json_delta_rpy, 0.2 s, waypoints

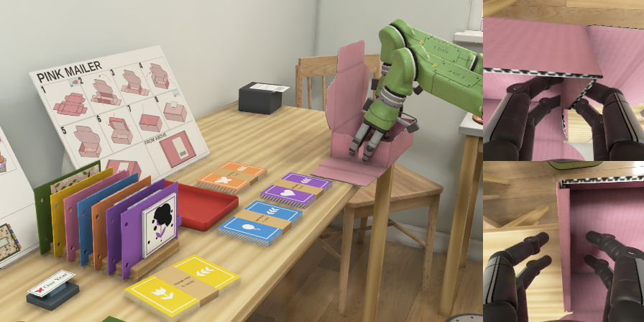R 457 -125 814, 1 0 -100, 7 100 0, 48, tips 19 -26 146, 18 38 147, -18 37 147, -18 -26 146. L 467 90 804, 38 -2 -92, 1 100 -1, 0, tips 17 7 144, 18 -6 144, -18 -5 143, -18 7 144. Base. Camera 125 1471 1278, 41 -84 -34, -89 -45 2

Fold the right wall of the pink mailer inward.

{"right": {"position": {"x": -0.4, "y": 0.0, "z": 7.0}, "rotation": {"roll": 0.2, "pitch": 0.1, "yaw": 0.0}, "grip": 0.31, "thumb": {"thumb_x": 0.0, "thumb_y": 0.8, "thumb_z": -0.2}, "index": {"index_x": 0.0, "index_y": -10.0, "index_z": -1.0}, "middle": {"middle_x": 0.0, "middle_y": -10.0, "middle_z": -1.0}, "ring": {"ring_x": 0.0, "ring_y": -0.3, "ring_z": 0.1}}, "left": {"position": {"x": 0.1, "y": -0.1, "z": -2.8}, "thumb": {"thumb_x": 0.6, "thumb_y": -19.9, "thumb_z": -11.9}, "index": {"index_x": 1.0, "index_y": 27.2, "index_z": -17.2}, "middle": {"middle_x": 1.0, "middle_y": 28.9, "middle_z": -19.8}, "ring": {"ring_x": 1.0, "ring_y": -29.1, "ring_z": -18.9}}}
